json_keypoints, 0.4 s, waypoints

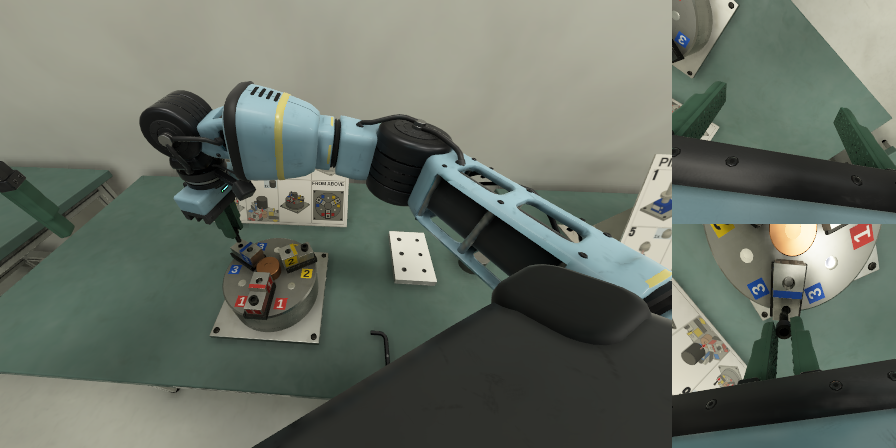R 559 18 174, 2 0 -100, -74 67 -1, 15. L 514 252 303, -1 0 -100, 0 100 0, 110. Base. Head -26 46. Camera 188 -35 508, 63 -30 -72, -44 -90 0
{"right": {"points": [557.2, 17.7, 294.3, 572.2, 6.0, 174.6, 546.3, 29.3, 174.1]}, "left": {"points": [514.7, 252.2, 423.5, 513.9, 317.0, 303.4, 513.9, 187.0, 303.5]}, "base": [0.0, 0.0, 0.000], "head": [-0.452, 0.801]}

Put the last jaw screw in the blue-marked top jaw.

{"right": {"points": [556.9, 18.8, 275.1, 565.5, 12.4, 155.2, 550.4, 25.9, 155.1]}, "left": {"points": [514.9, 252.4, 423.3, 514.0, 317.3, 303.2, 514.0, 187.3, 303.4]}, "base": [0.0, 0.1, 0.000], "head": [-0.450, 0.800]}
